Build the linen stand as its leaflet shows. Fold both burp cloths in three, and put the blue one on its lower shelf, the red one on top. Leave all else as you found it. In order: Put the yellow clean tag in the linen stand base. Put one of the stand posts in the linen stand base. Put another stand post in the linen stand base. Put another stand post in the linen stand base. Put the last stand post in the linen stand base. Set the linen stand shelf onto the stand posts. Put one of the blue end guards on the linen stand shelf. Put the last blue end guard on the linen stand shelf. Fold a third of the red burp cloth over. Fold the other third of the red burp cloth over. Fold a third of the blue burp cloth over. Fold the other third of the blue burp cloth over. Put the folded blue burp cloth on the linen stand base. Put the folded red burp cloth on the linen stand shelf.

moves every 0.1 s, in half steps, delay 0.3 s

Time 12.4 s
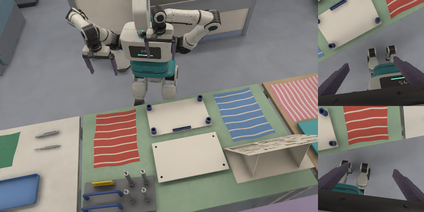C555 R412719464500600500401500514128e375671526 L492713484500600500401500514128e560671504

hold
R500496500 L500496500
R500488500e500488500 L500488500e500488500
R500476500e500474500 L500476500e500474500
R500466500e500464500 L500466500e500464500
R500458500e500460500 L500458500e500460500
R500448500e502458498 L500448500e496456500
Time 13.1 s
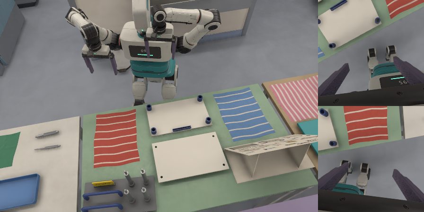C555 R412716464500600500401500514128e375668526 L492710484500600500401500514128e560668504

R500452500e502458498 L500452500e498458500
R500460500e500460500 L500460500e500460500
R500462500e500460500 L500462500e500460500
R500460500e500460500 L500460500e500460500
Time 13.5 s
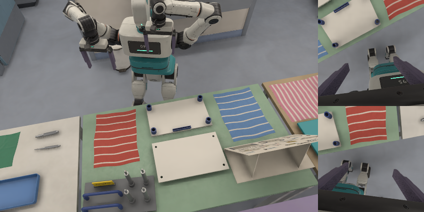C555 R412705464500600500401500514128e375659525 L492700484500600500401500514128e559658504

R500458500e500460500 L500458500e500460500
R500462500e500460500 L500460500e500460500
R500462500e500460500 L500462500e500460500
R500460500e500460500 L500462500e500460500
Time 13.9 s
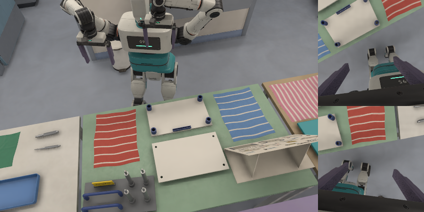C555 R412696464500600500401500514128e375650525 L492691484500600500401500514128e559650504

R500460500e500460500 L500460500e500460500
R500460500e500460500 L500458500e500460500
R500460500e500460500 L500460500e500460500
R500462500e500460500 L500462500e500460500
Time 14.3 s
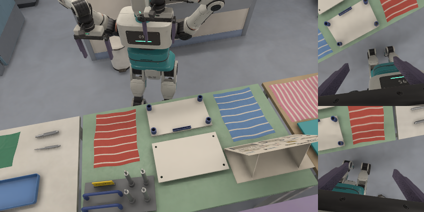C555 R412688464500600500401500514128e375641525 L492682484500600500401500514128e559641504

R500462500e500460500 L500462500e500460500
R500464500e498460500 L500464500e502460500
R500470500e496460501 L500472500e504462499
R500482500e496472501 L500482500e504474499
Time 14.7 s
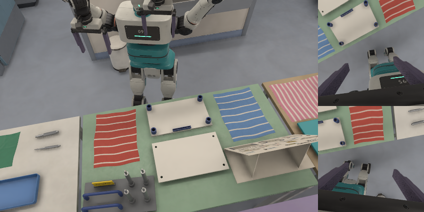C555 R412679464500600500401500514128e375632525 L492673484500600500401500514128e559632504

hold
hold
hold
hold
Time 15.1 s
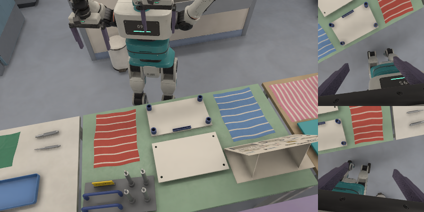C555 R412675464500600500401500514128e374626526 L492669484500600500401500514128e560626504

L500498500
B504500497
B515500489
B530499480
R497502494 B543499471
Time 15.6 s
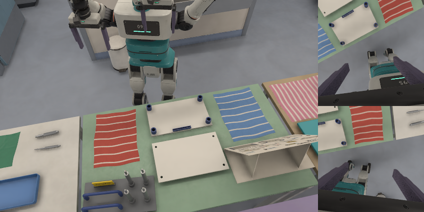C555 R412675464500600500401500515128e374626525 L492669484500600500401500515128e560626503

B552499464
B557498461
B558498461
B554498463
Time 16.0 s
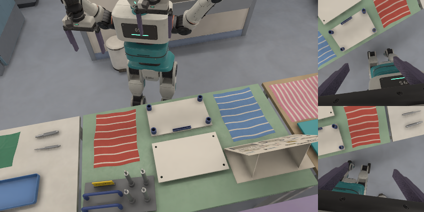C555 R403674454500600500402500521128e369626517 L484669468500600500402500521128e552626479

B546498467
B535499475
B522500485
hold
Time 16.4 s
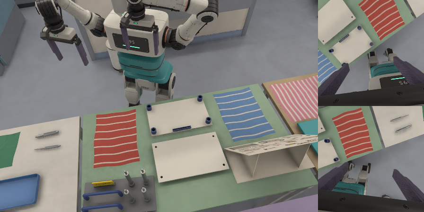C555 R386675437500600500406500533128e360626505 L468669442500600500406500533128e537626447

B500500506
R503498504 B498500517
B499500528
R501502494 B500500539
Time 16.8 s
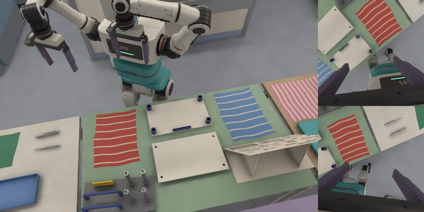C555 R380675433500600500407500536128e358626502 L462669434500600501407500536128e534626440

L502500498 B501500548
B501500556
B500500563
R502500500 B500500569
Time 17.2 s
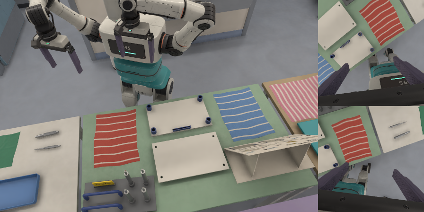C555 R389675426500600500404500527128e360626490 L470669436500600500404500527128e542626449

B500500574
B500500576
B500500576
B500500575
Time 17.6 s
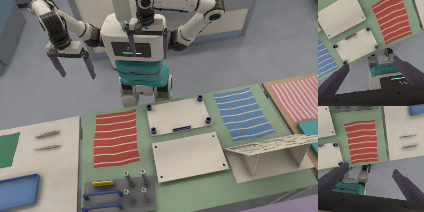C555 R408675414500600500400500507128e367626470 L485669440500600500400500507128e553626468

B500500573
B500500569
B500500563
B499500556
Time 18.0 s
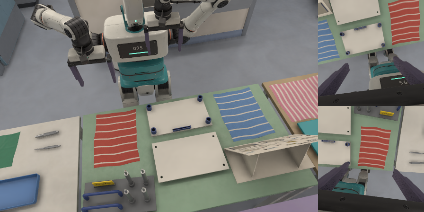C555 R432675405500600500401500484128e379626450 L501669448500600500401500484128e560626491

B499500548
B500500538
R498500500 B500500527
B500500517
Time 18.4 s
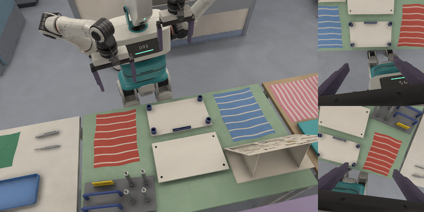C555 R453675402500600500406500465128e391626437 L512669457500600500406500465128e562626509

R496500500 L498500500
L498500500
hold
hold
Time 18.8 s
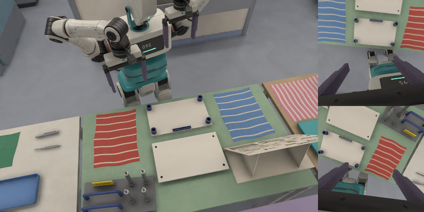C555 R461675402500600500409500458128e395626433 L516669461500600500409500458128e562626515

hold
R493508491500510500460e491510489 L523516493498500500500
R482518480500520500460e482518480 L546534484
R475528471500526500460e476522479 L568550474496500498500
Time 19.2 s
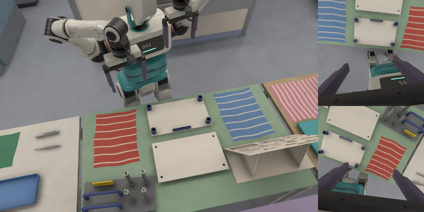C555 R460675401500600500409500459128e395626433 L516669461500600500409500459128e562626515

R472532466500532500460e473526476 L582558470494500497500
R468534464500536500460 L588560471494498497500
R468534464500536500460 L588562471494498497500
R468534464500536500500e476526483 L586562471
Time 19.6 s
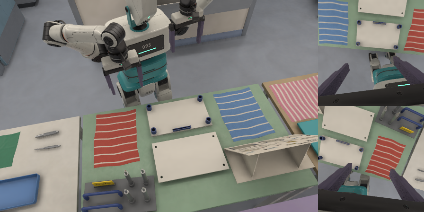C555 R456679397500600500404500474088e390631428 L528677457501600498409500459128e571633517

R468534464500536500500e476528481 L586562471496500498500
R466534464500536500500 L587562469495500495500
R468534464500536500500 L586562471493498495500e527538513
R468534464500536502500e482526486 L588560471e525536513
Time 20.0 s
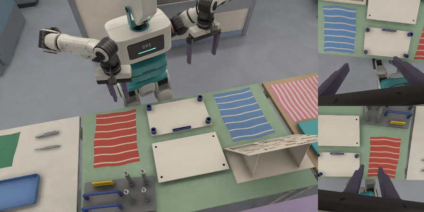C555 R449687389500600500400500502040e385636424 L547691451502600495409499458128e581644519

R468534464500536500500e480530483 L589560469494500497500e523538509
R468534464498536500500 L587562469495500495500
R468534464498536500500e483524488 L587560469493498495500
R468534464500536500500e484530484 L589560469493498495500
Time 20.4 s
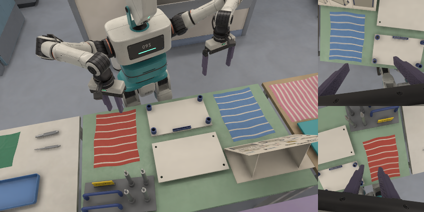C555 R442694380500600500404500529040e380642421 L567705444504600491410499457128e587653521

R466536464500536500500e485526488 L586560471494498497500
R468534464500536502500 L572550473494500497500e513534494
R468532464500536502500e489522489 L555536481e509534493
R468534464498536500500e486532486 L530520490
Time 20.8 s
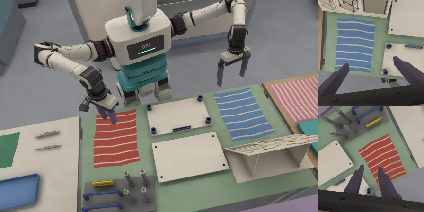C555 R435702372500600500417500555040e377647419 L586719438506599487410500457128e591660521

R466536464498536500500 L509506495498498498500
R466534464500536500500
R468534464500536500500e494528487
R471536462498536500500e492530487
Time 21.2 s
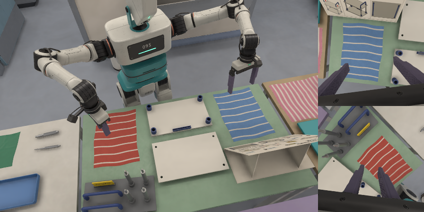C555 R428710364500600500435500576040e375653416 L596726435507599485410500457128e592665520

R469540460498536500500
R469548458498536500500e500530486
R470558454500534500500e504536480 L500500500
R474572448500532500500
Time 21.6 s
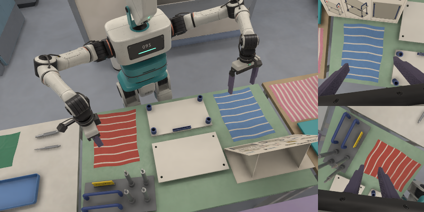C555 R421718356500600500459500591040e374658414 L596726434508598485410500456128e592665520

R481582445498528500500
R490590448498518500500
R500594450498510502500
R506598452
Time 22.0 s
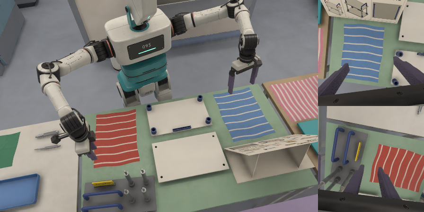C555 R415732345500600500484500599040e377666408 L596726434508598485410500456128e592664520

R510594455
R509580463
R507560473
R506532485
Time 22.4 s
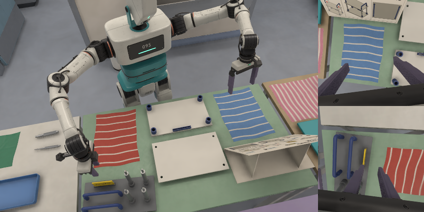C555 R414753334499600500491500600040e387677402 L596726434508598485410500456128e592664520

hold
hold
hold
R500516498500500498484
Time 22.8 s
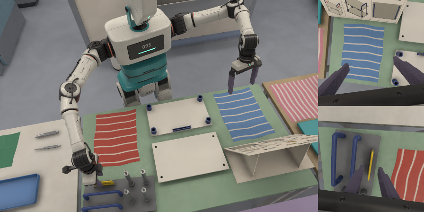C555 R416764329499600500491500600040e393683400 L596726434508598485410500456128e592664520

R498534498
R498544500
R500548500
R500546500
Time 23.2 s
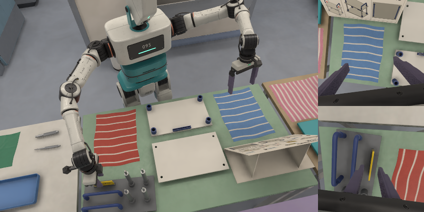C555 R416766329500600500491500600040e393685399 L596726435508598485410500456128e592664520

R500538498
R500520498
R500506500
hold
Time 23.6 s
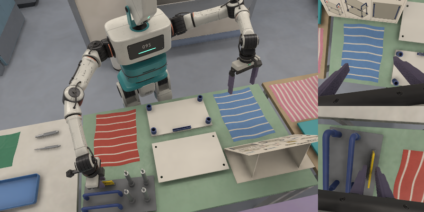C555 R415776329500600500491500600024e395691399 L596726434508598485410500456128e592664520

R500498500500500500476
hold
R500500500
hold
hold
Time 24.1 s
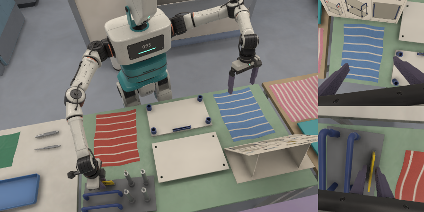C555 R415778329500600500491500600024e395691399 L596726434508598485410500456128e592664520

hold
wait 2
R500472500
R500446504
R492444529e452446512
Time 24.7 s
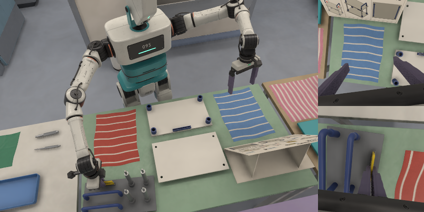C555 R415778329500600500491500600004e395691399 L596726434508598485410500456128e592664520

R489458559e418450528
R484470581e400470540
R482480595e403476548
R495488604e415486550
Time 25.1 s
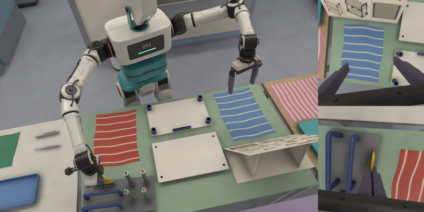C555 R415768333500600499491501600004e384681402 L596726434508599485410500456128e592665520

R513490608502500500500e428508545
R536492597500498500500
R562496580498498500500
R585498563498498500500
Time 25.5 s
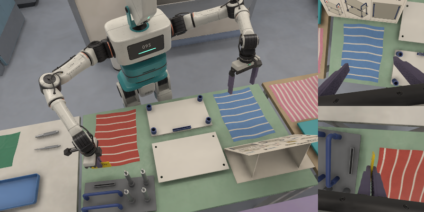C555 R413764354500600498491502600004e364679413 L596726434508599485410500456128e592665520

R596500550498498498500
R601502543498498498500e552484468
R602500541496496498500e561480467
R602498541496496498500e567484468
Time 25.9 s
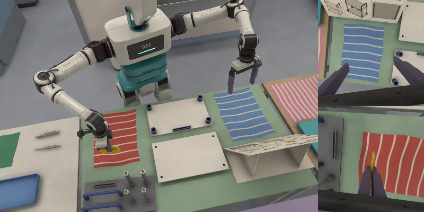C555 R428763371500600496489504599004e366678411 L596726435508599485410500456128e592665520

R602500541496498498500e568486470
R600502541494498497500e574488473
R602500541494498497500e582490476
R602500541496498498500e585492480
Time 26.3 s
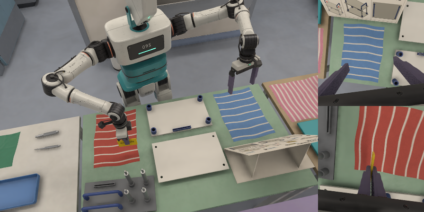C555 R450763380502600493487507599004e382674404 L596726434508598485410500456128e592665520

R600500541496496498500e593496485
R600500541494496497500e592496491
R600500541494498497500e595498498
R602500541496498498500e596502504
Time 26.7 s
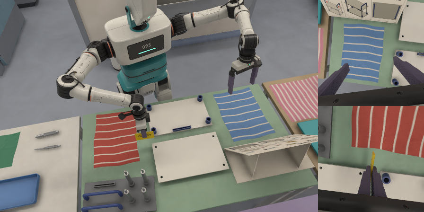C555 R472763390503599489486511598004e402672400 L596726434508599485410500456128e592665520

R602500539496498498500e595500512
R600500541495496495500e595504518
R600498541495496495500
R588508535496498498500
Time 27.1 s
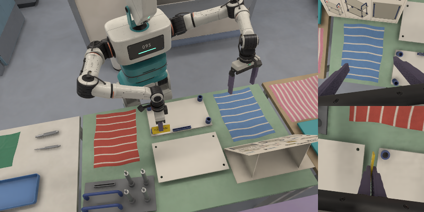C555 R495764399504599486484514598004e424672401 L596726434508598485410500456128e592665520

R571522529496498498500
R546536518
R517542506
R502534500
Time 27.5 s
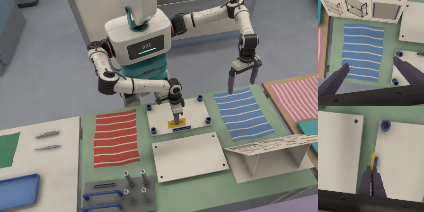C555 R515765408505598483482518597004e443676407 L596726435508598485410500456128e592665520

hold
R498502500
hold
hold
